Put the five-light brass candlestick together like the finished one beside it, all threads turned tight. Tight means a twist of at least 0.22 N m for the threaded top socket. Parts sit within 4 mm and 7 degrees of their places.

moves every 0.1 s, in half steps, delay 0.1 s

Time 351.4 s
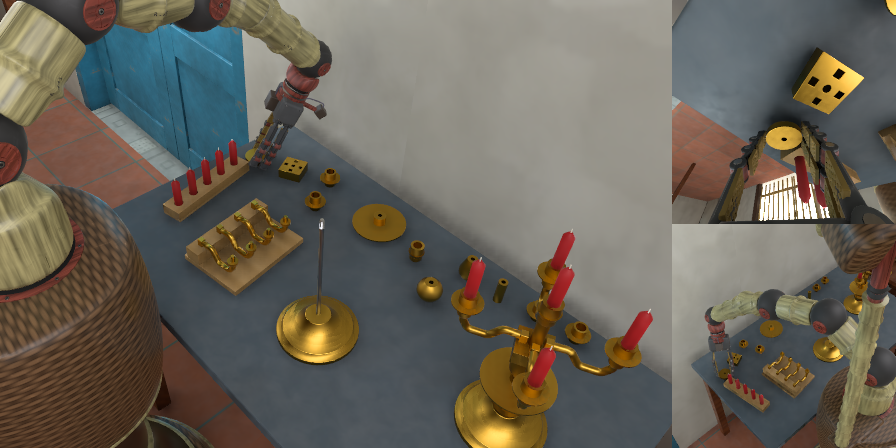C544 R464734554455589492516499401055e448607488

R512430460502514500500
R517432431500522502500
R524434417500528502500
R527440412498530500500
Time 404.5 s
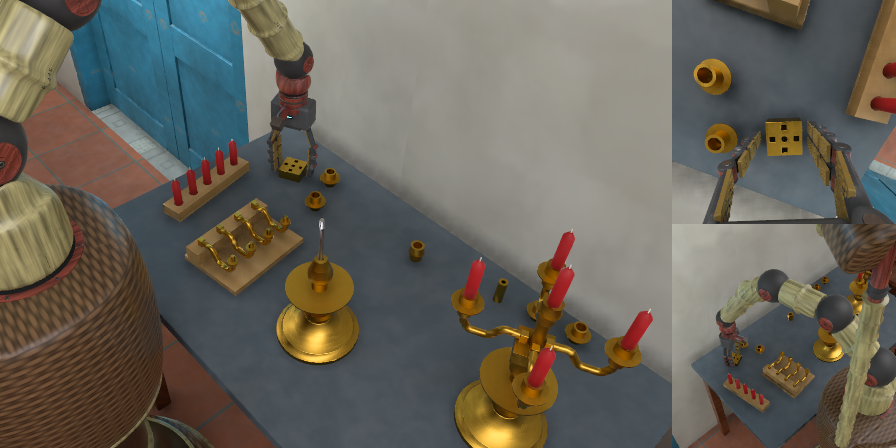C544 R486736545500600499406500535074e447586487

hold
hold
R500496498500500500460
R500498498500500500460
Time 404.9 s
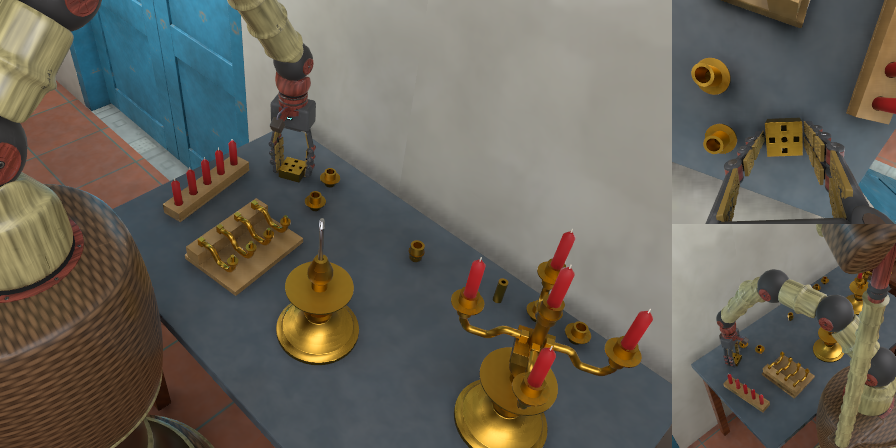C544 R486736545500600500406500535055e447586487

R500498498500500500460
R500498498500500500490
R500498498500500500490
R500498498500500500490
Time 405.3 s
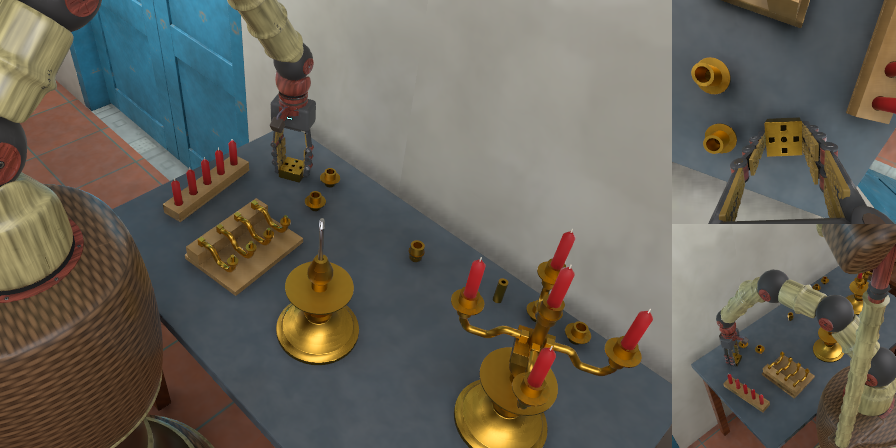C544 R486736545500600500406500535053e447586487

hold
R499494496
R500474492
R503448485500502500500
R508430461500504500500
R510428434500508500500
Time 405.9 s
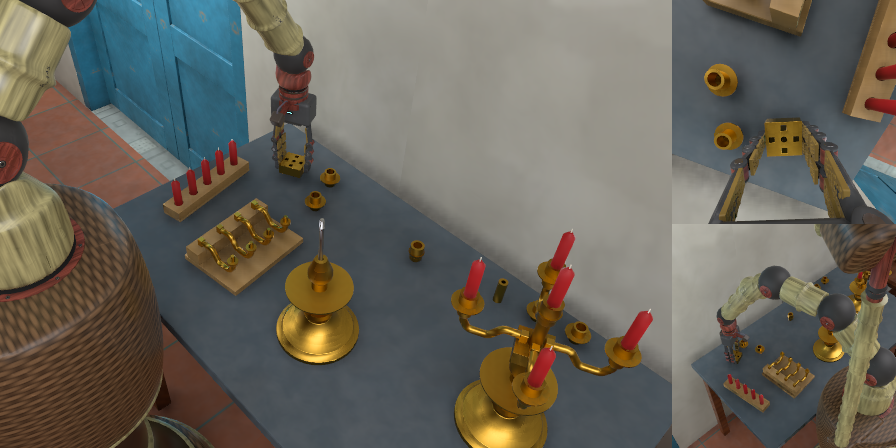C544 R486728541500600500407500536053e446578483

R510434418500510500500
R513438413498510500500
R513442411497510503500
R515442413498510502500
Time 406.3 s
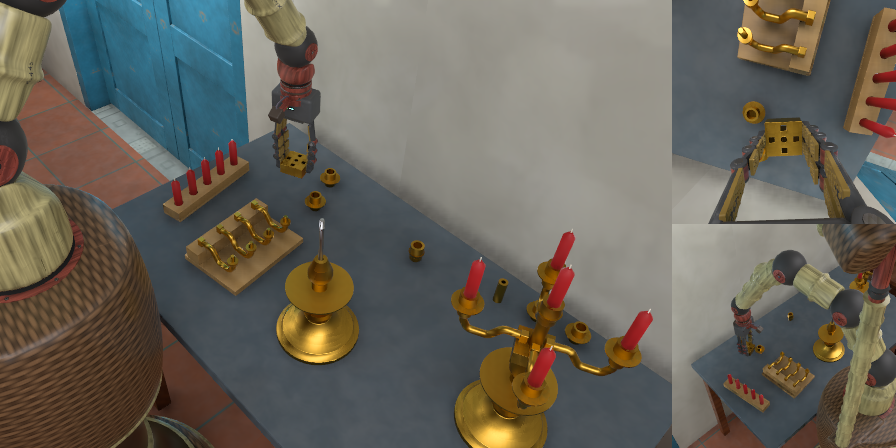C544 R489715523500600500410500543053e446563471

R513440413498510500500
R513440411498510500500
R513438413498510500500
R511438413498510500500
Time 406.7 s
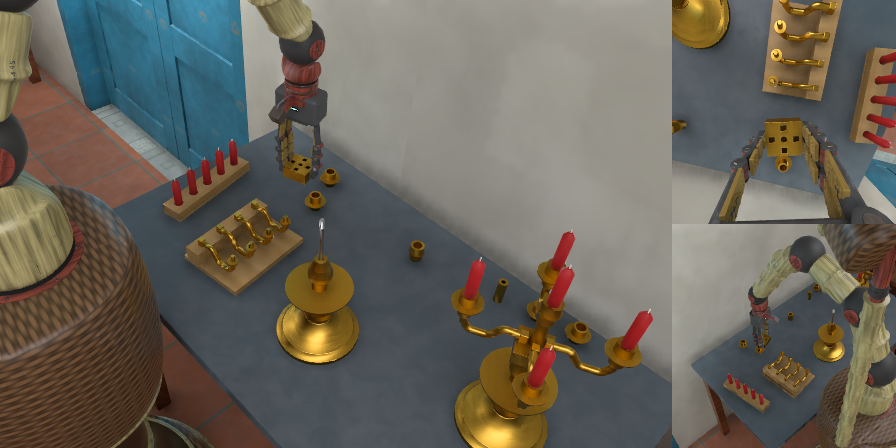C544 R492703504500600500413500550053e445551458

R511436413498510500500
R511436413498510500500
R510434416498510500500
R510436416498510500500
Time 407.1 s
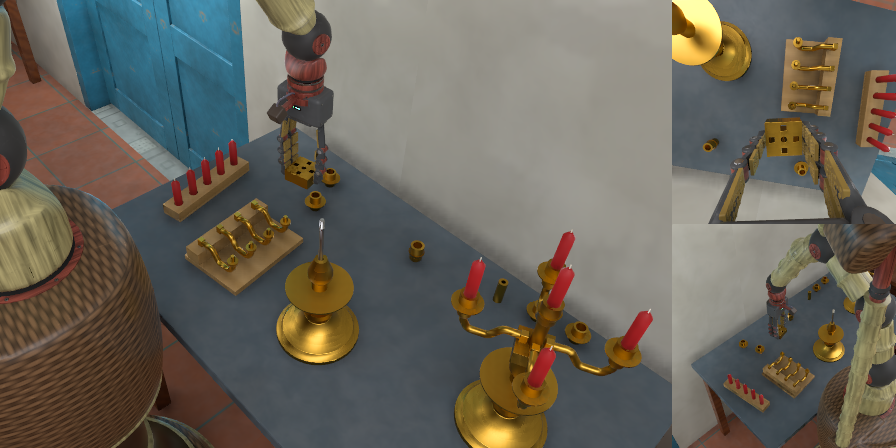C544 R494691488500600500417500555053e442542447

R511436413498510500500
R513438413498510500500
R513438413498510500500
R513440411498510500500
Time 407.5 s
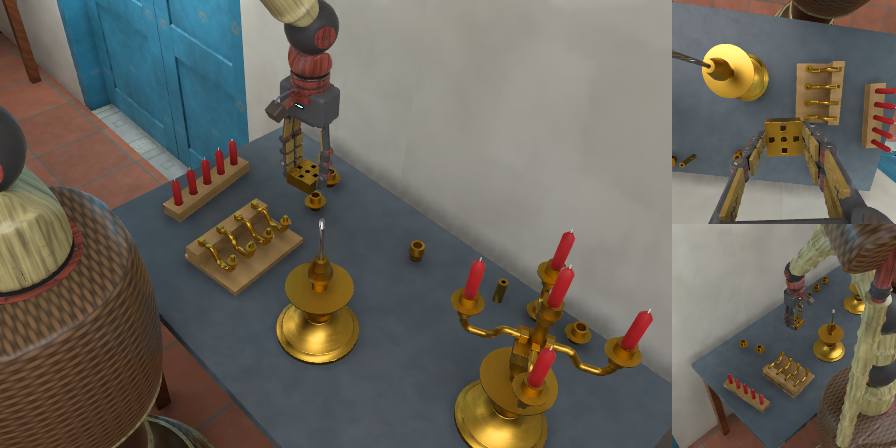C544 R496677467500600500422500562053e435531430

R515442411498510500500
R514444409498510500500
R517446410500510498500
R517448410500510498500
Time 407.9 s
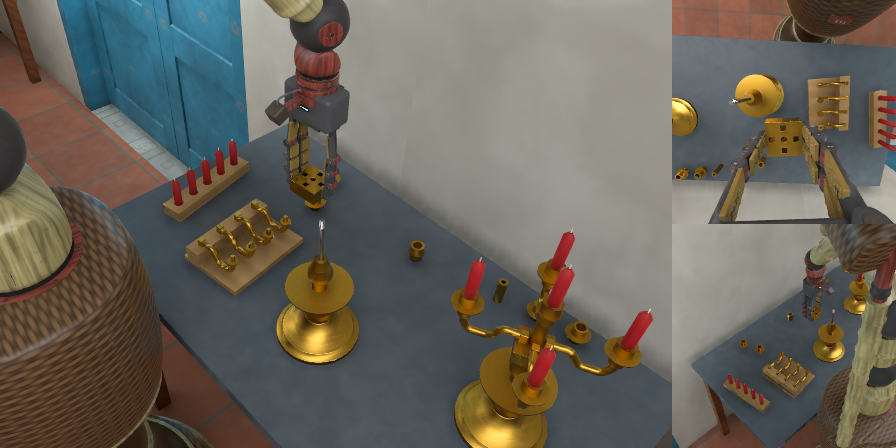C544 R499666447500600501427500568053e428525419

R515452411498510500500
R514460419498510500500
R510482444
R506504470
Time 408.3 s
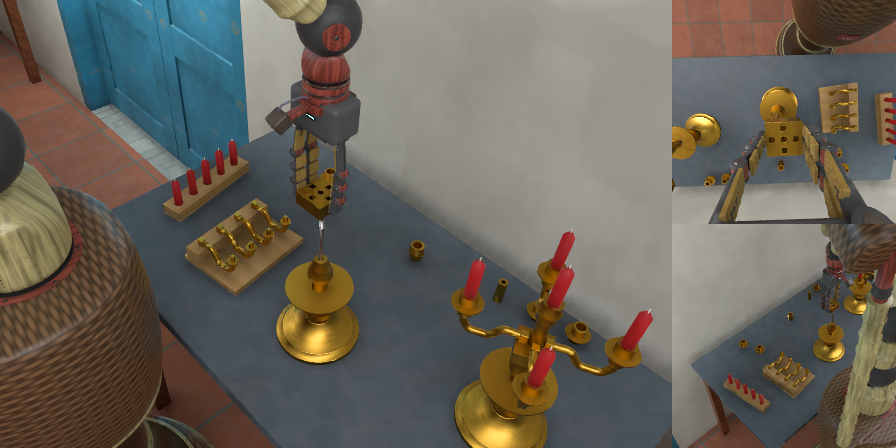C544 R502659431500600501431499572053e424522412

R503510487498502500500
R501502494
R499498496
R498496498500500498500
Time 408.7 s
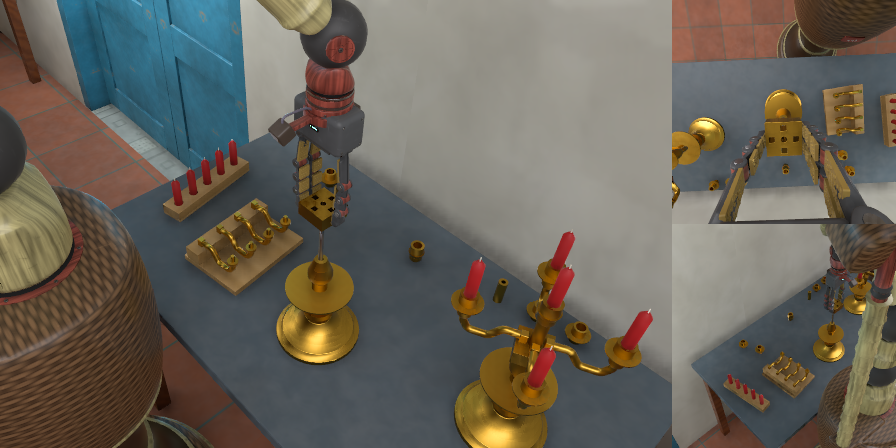C544 R502661429499600500432500573053e425523412

hold
hold
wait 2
R496496501
hold
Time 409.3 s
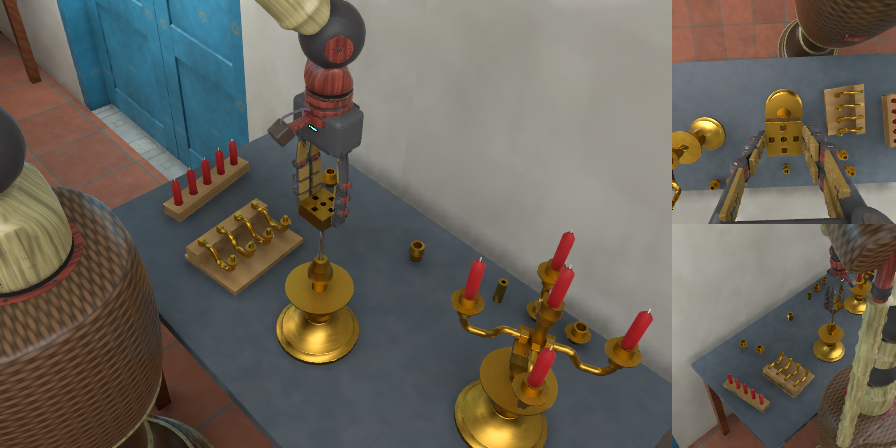C544 R502661429500600500432500573053e425523412

hold
hold
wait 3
R498498500
R498502500
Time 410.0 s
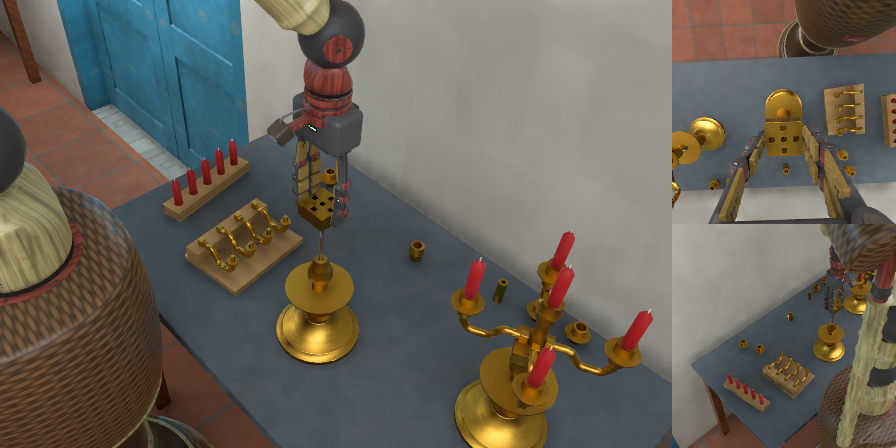C544 R502661429500600500432500573053e425523412

R498504498
R498506498498500500500
R498506498
R498506500500500500500
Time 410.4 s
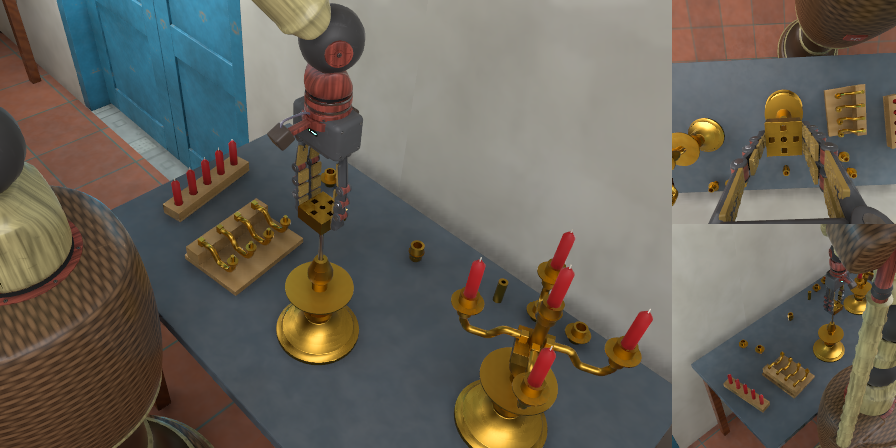C544 R502664429499600499432500573053e427524413

R498506500
R498506498
R498502498
hold
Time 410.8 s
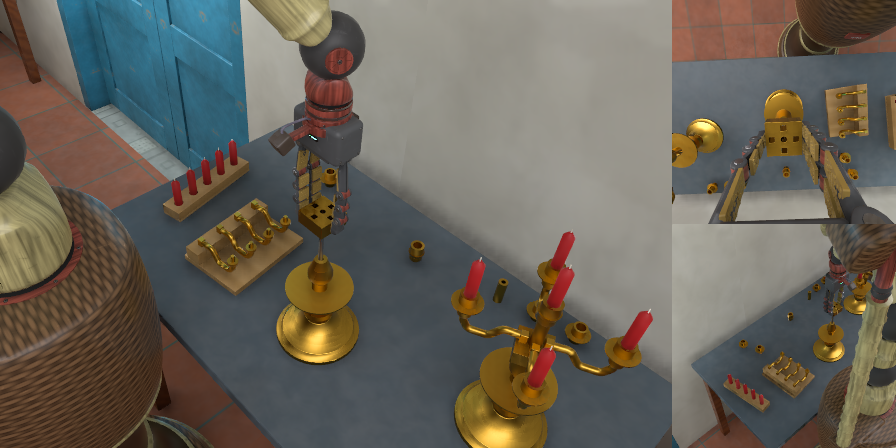C544 R502665429500600499432500573053e428524413

hold
R498520498
R498544498
R498562500
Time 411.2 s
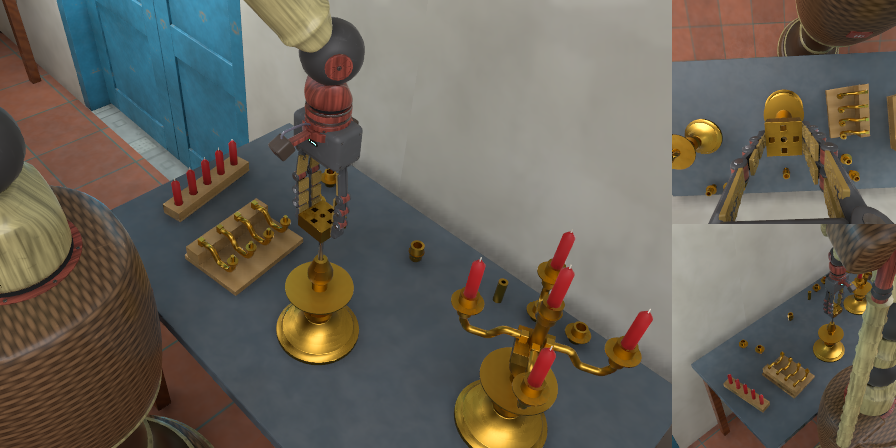C544 R502669429499600499432500573053e429525413

R498564500
R498554500
R498538498
R496524499
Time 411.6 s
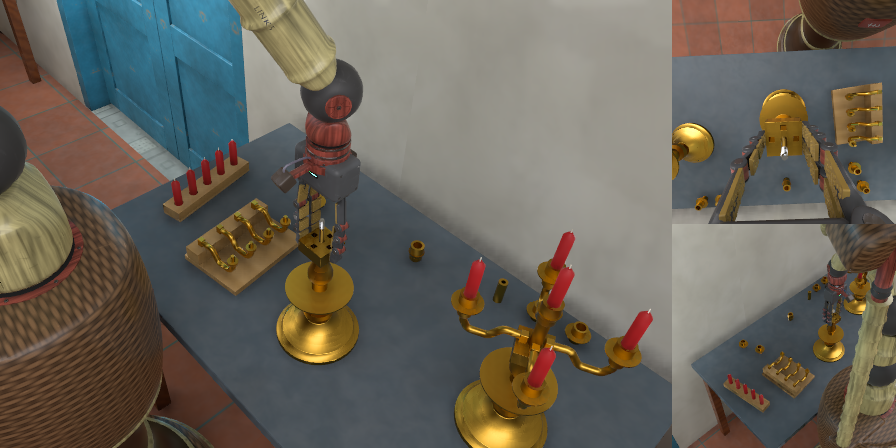C544 R503683429499600499432500573053e439531415

R496516499
R498506500
hold
hold
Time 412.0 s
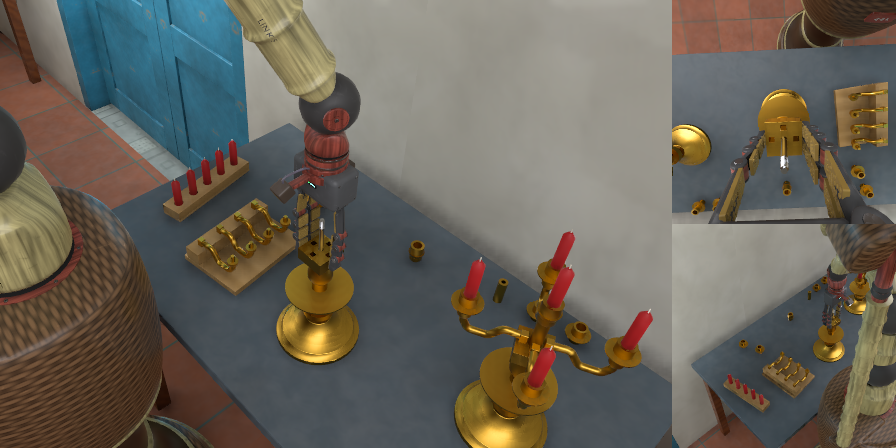C544 R503686429499600499432500573053e441533416

hold
R498498498500500500517
hold
hold
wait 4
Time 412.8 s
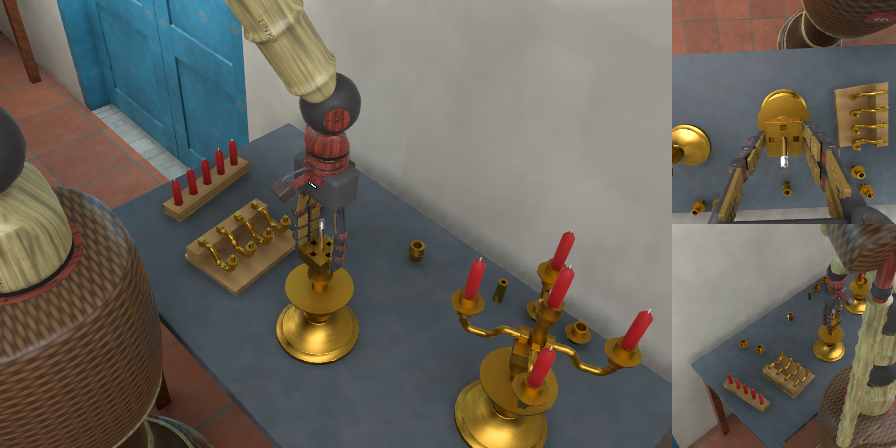C544 R503686429499600499432500573060e442533416

hold
hold
hold
R498470500
R498440500
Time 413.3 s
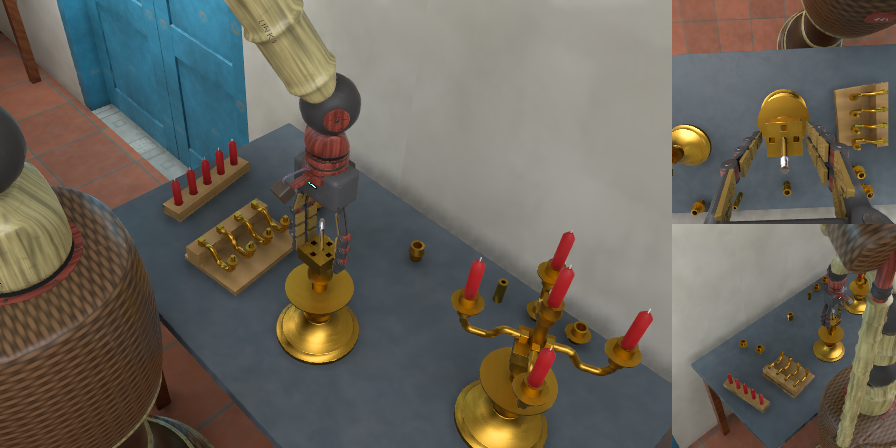C544 R502686429499600499432500573070e440532416

R498412500
R502406502500500500468
R533436509
R565478516500502502500
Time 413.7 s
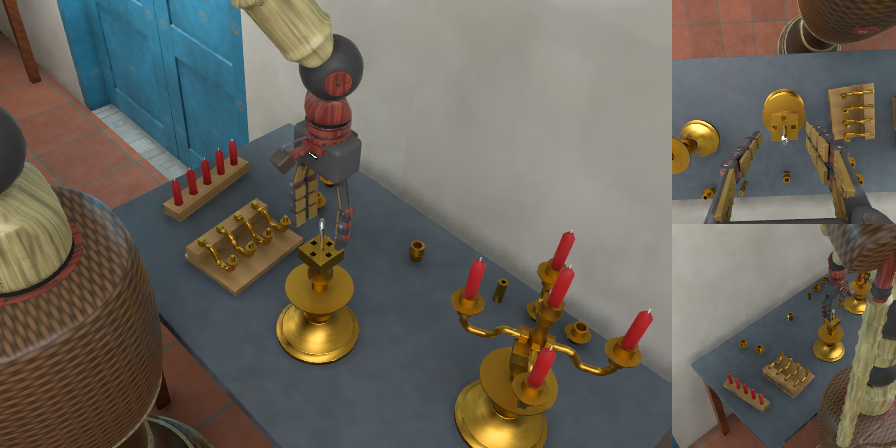C544 R504668429500600499432501573071e432526414

R587520521
R593546522500502500500
R591554521
R586550519501502496500
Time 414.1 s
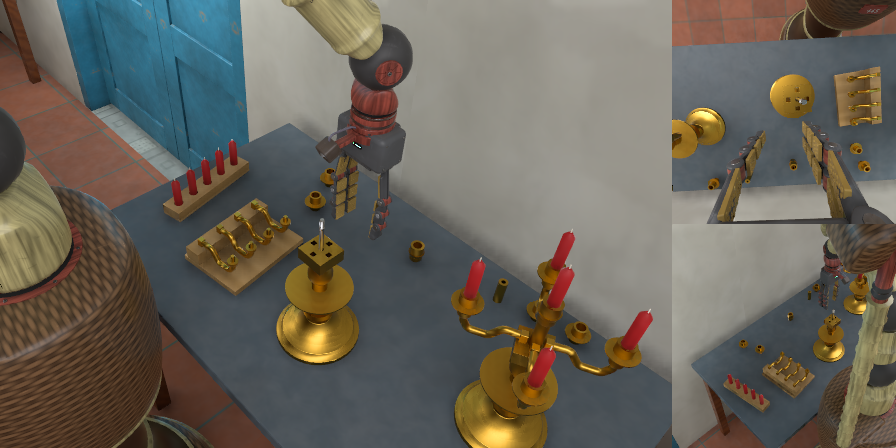C544 R523674434498600499433499574051e450536418

R586550519
R587552521502502498500
R589554521502504498500
R591552522
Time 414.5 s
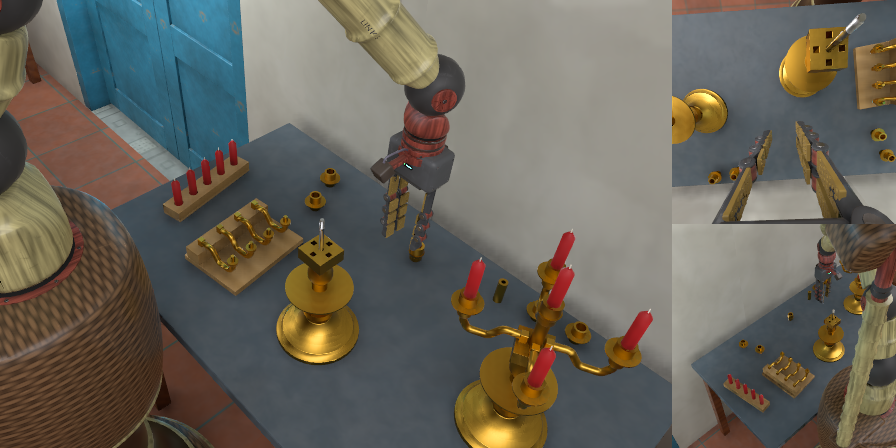C544 R542686439498600500434499575039e467550422

R589552523
R589552523501502496500
R587552521
R589552521
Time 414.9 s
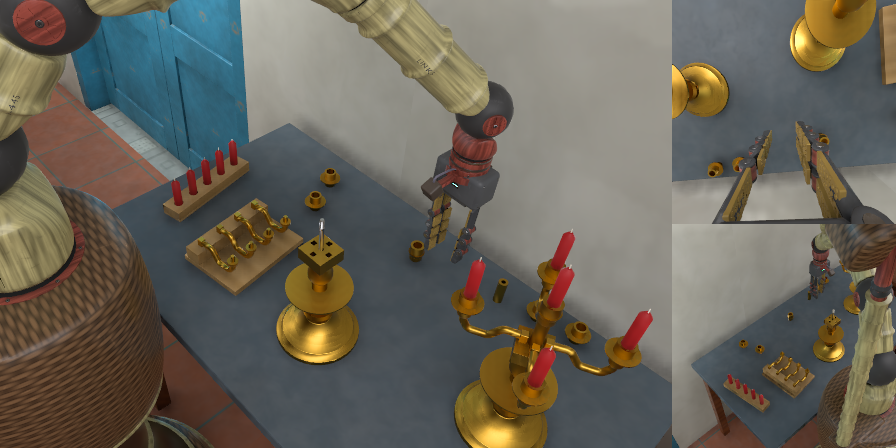C544 R560697443498600500435499576039e479563424

R589554521499502496500
R589554521
R583552520502502498500
R574550518
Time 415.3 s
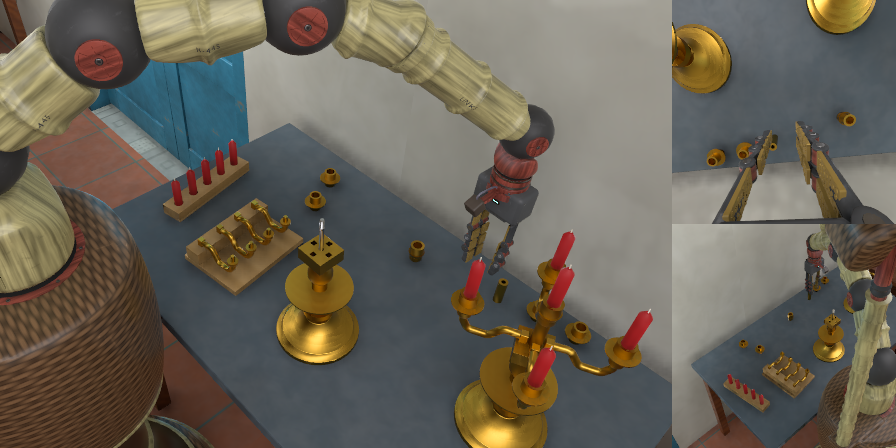C544 R582710448499600499436500577039e494592428

R548544512501502496500
R522534505
R507518503
R500508502
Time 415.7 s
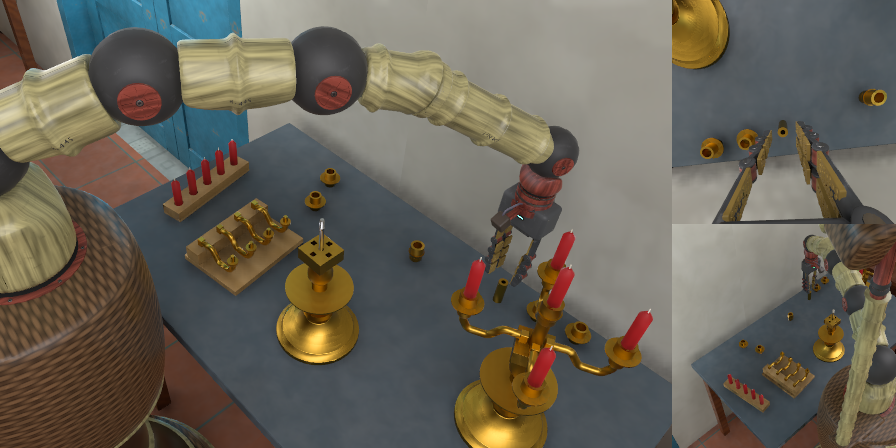C544 R592720450499600500437500577039e498606429

R500502500
R500500500
hold
hold
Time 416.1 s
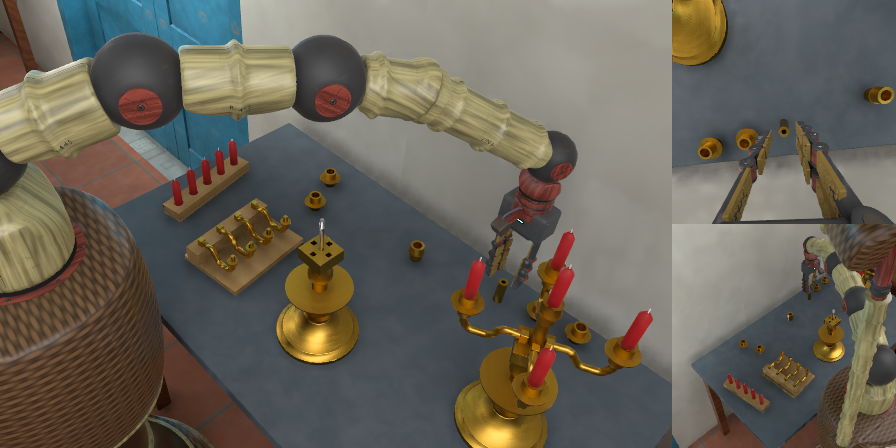C544 R592721450500600500437500577039e498608429

hold
hold
hold
R494494499
hold
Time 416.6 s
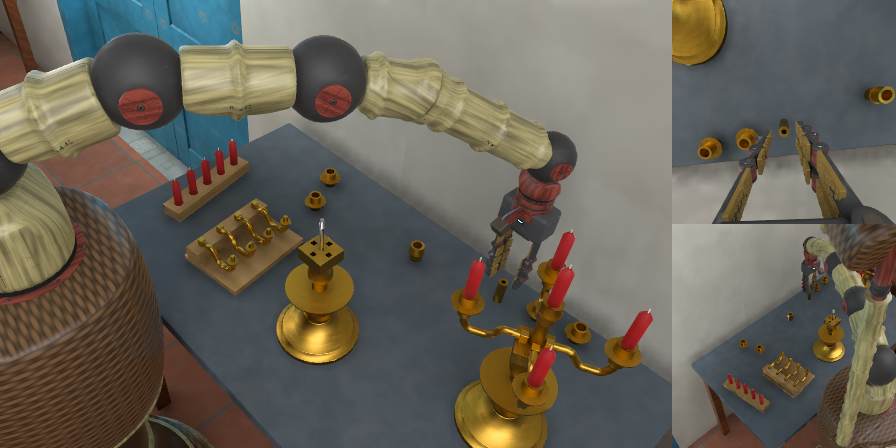C544 R592721450500600500437500577039e498607429

R494494499
hold
hold
R496514499
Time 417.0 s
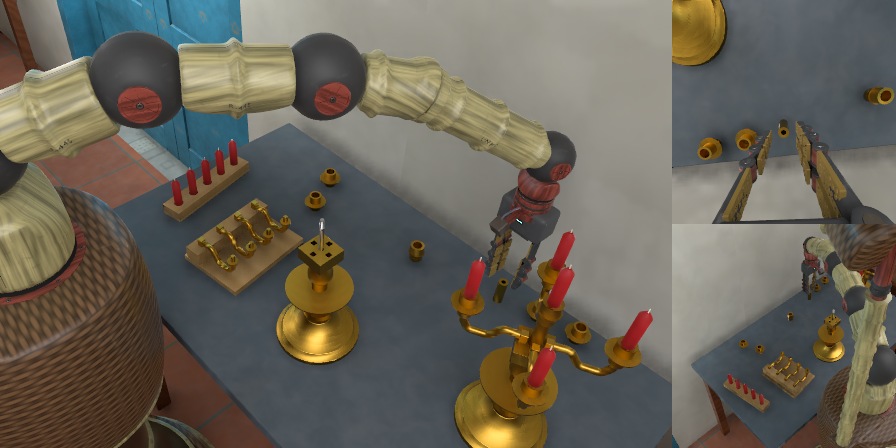C544 R592721450500600500437500577039e498607429

R496532499
R496540499
R498530500500500500462
R496516499
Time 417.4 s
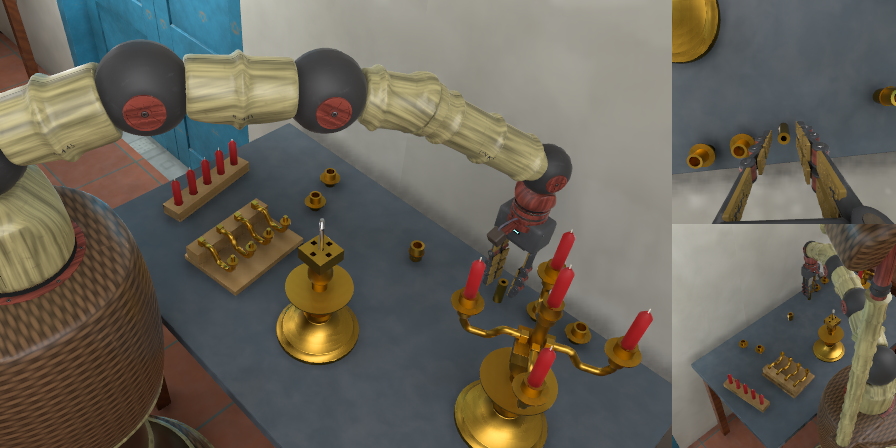C544 R592729450499600500437500577039e499614429

R496502499
R494496499
hold
hold
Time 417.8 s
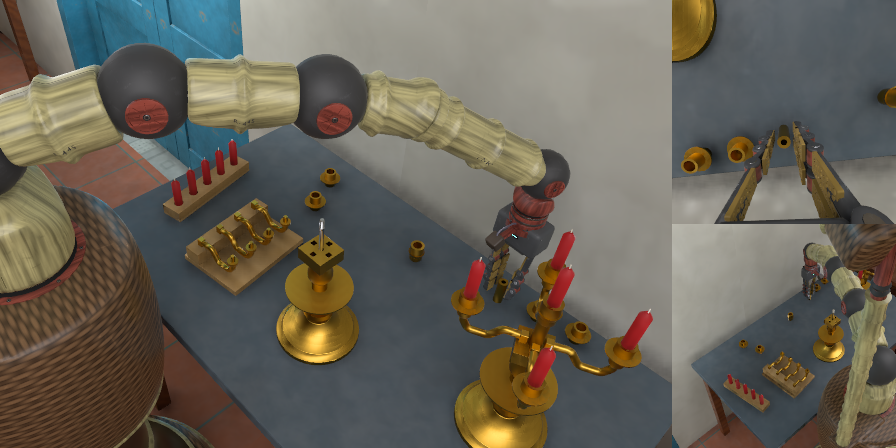C544 R592730450500600500437500577021e499614429

R498496500
hold
hold
hold
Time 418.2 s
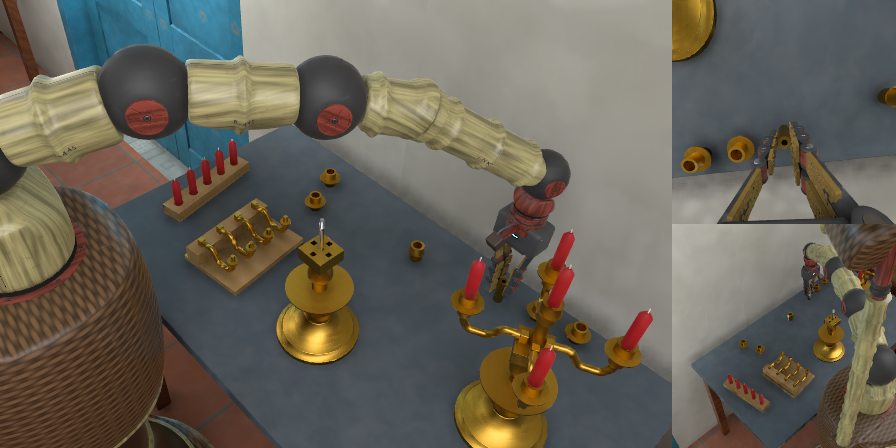C544 R592730450500600500437500577018e499615429

R491472498
R483446498
R466424493
R440424487
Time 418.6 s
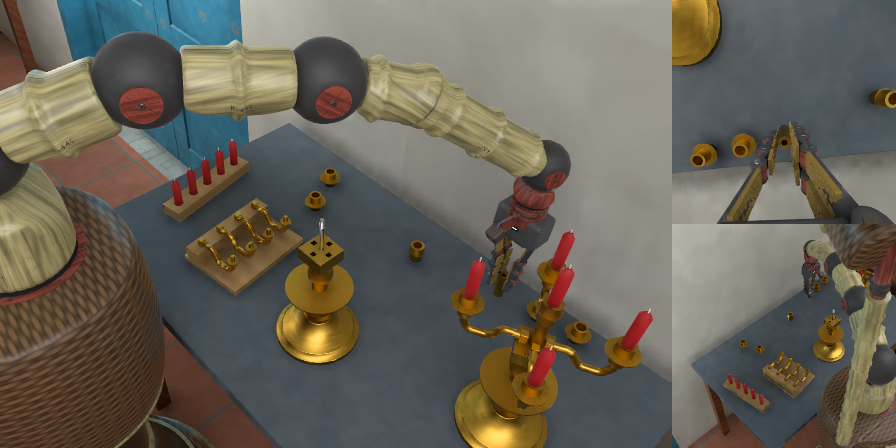C544 R589721449500600500437500577018e497602429

R424426482
R417430480
R417432480
R417432480
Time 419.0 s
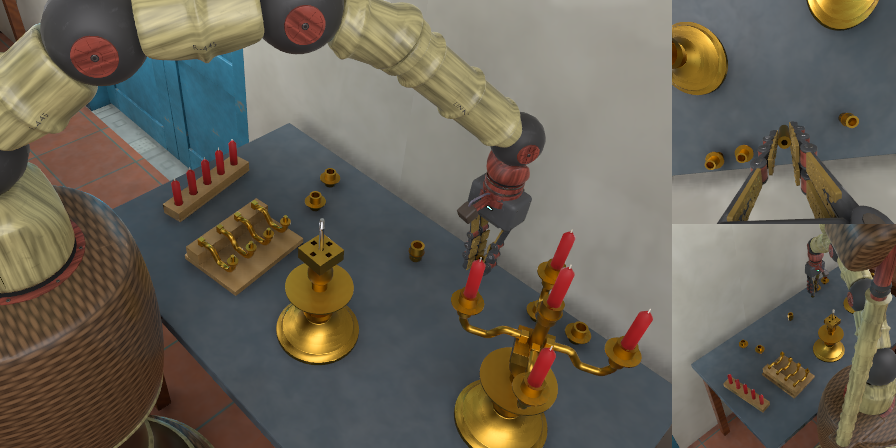C544 R572707445501600500437500577018e487577426

R418432482
R418432482
R416430480
R416430480
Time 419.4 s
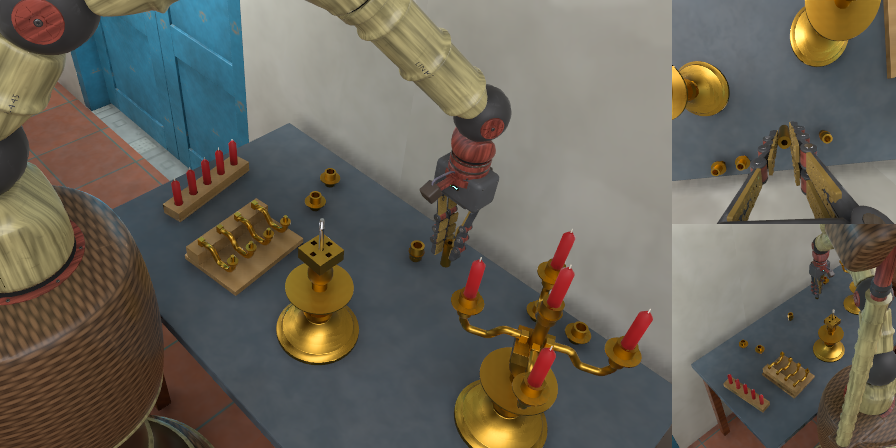C544 R557694442501600500437500577018e477562424

R418430482
R418432482
R418432482
R417432480
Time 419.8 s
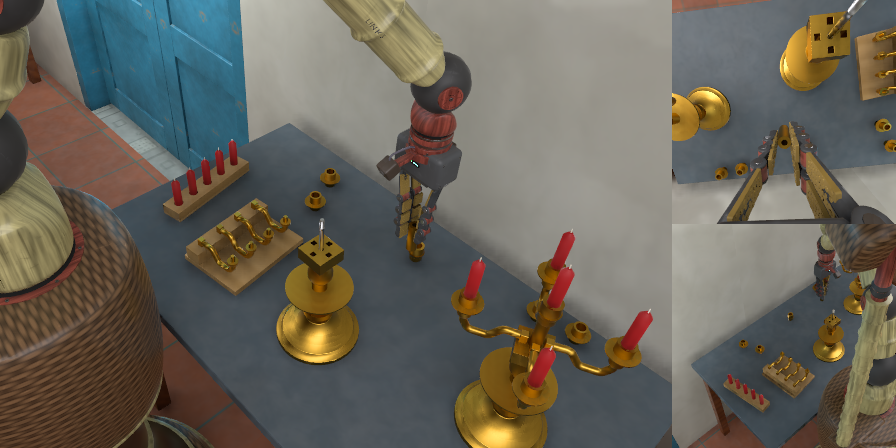C544 R537678437501600500437500577018e457541419

R417430480
R418430482
R418430482
R420432481
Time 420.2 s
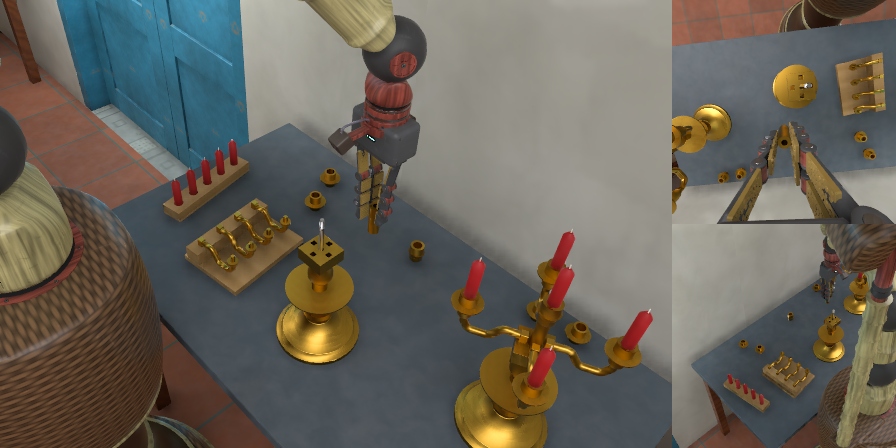C544 R519664433501600500437500577018e438529415

R422434483
R427442484
R446468488
R468494493e489490498
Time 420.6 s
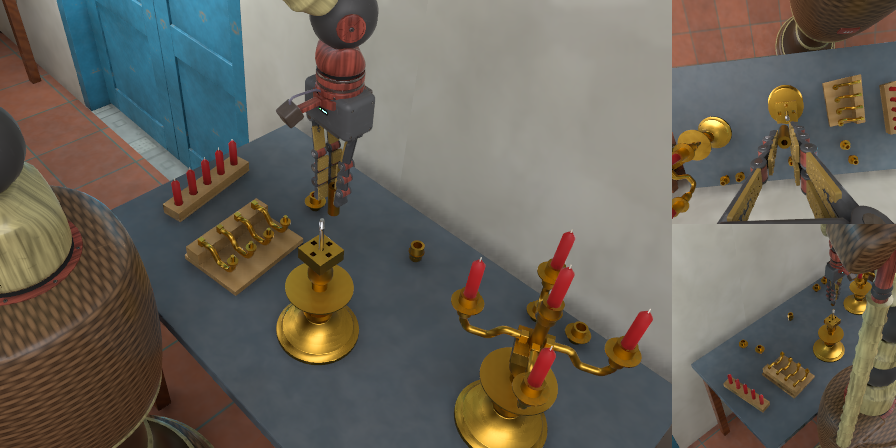C544 R505654430501600500437500577018e424522412

R487506497
R496504499
R495502497
hold
